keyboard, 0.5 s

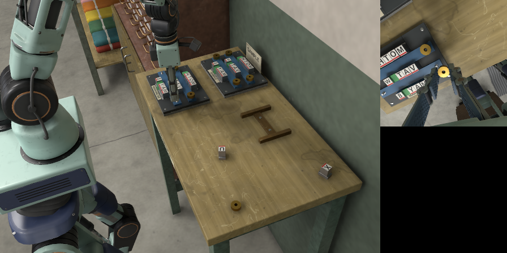R -113 684 902, -1 100 0, 11 0 -99, 23. Base. Camera 1622, -6 68 73, 100 9 0

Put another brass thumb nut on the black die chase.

> a33 w102 q41 x8
